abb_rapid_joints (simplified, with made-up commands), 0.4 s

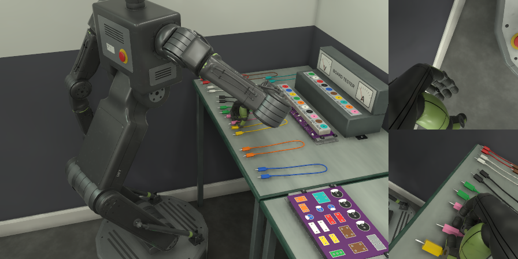R joints 38 60 -69 107 96 -50 -39, 322 -178 797, -27 8 -96, 31 95 0, 5, tips 17 32 107, 18 60 108, 7 44 75, -10 40 66, -21 39 60. L joints -33 11 -1 42 10 -28 37, -161 303 439, -69 -32 -65, -40 -58 71, 36, tips 15 -21 124, 21 -72 126, 4 -73 125, -12 -73 122, -27 -75 109. Torso joints 449. Base. Camera -648 -1121 1668, 52 65 -55, 77 -63 -1
T_ROB_R: MoveAbsJ [37.7,60.3,-68.7,106.7,96.0,-49.8,-38.9], v10, fine, tool0;
T_ROB_R: g_MoveTo 4.9;
T_ROB_R: Set_thumb [17.4,31.6,106.6];
T_ROB_R: Set_index [18.1,59.5,108.0];
T_ROB_R: Set_middle [6.6,43.6,74.6];
T_ROB_R: Set_ring [-9.7,40.2,65.8];
T_ROB_R: Set_little [-21.3,39.5,59.9];
T_ROB_L: MoveAbsJ [-32.5,10.8,-1.5,42.4,9.6,-28.2,37.1], v10, fine, tool0;
T_ROB_L: g_MoveTo 36.1;
T_ROB_L: Set_thumb [15.3,-21.3,124.5];
T_ROB_L: Set_index [21.0,-72.3,125.6];
T_ROB_L: Set_middle [4.1,-72.5,125.2];
T_ROB_L: Set_ring [-12.4,-73.0,121.7];
T_ROB_L: Set_little [-27.2,-75.4,109.2];
Set_torso [448.7];
Set_base [0.0,0.0,0.0];

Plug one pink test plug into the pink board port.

T_ROB_R: MoveAbsJ [37.5,60.2,-68.7,106.3,96.2,-49.7,-39.4], v10, fine, tool0;
T_ROB_R: g_MoveTo 0.4;
T_ROB_R: Set_thumb [17.9,40.2,102.4];
T_ROB_R: Set_index [19.8,49.2,103.5];
T_ROB_R: Set_middle [6.6,43.6,72.6];
T_ROB_R: Set_ring [-9.7,40.2,64.2];
T_ROB_R: Set_little [-21.3,39.5,58.0];
T_ROB_L: g_MoveTo 36.6;
T_ROB_L: Set_thumb [15.4,-21.1,124.5];
T_ROB_L: Set_index [21.0,-72.4,125.7];
T_ROB_L: Set_middle [4.1,-73.2,125.2];
T_ROB_L: Set_ring [-12.5,-72.9,121.7];
T_ROB_L: Set_little [-27.2,-76.0,109.5];
Set_base [0.1,0.0,0.0];
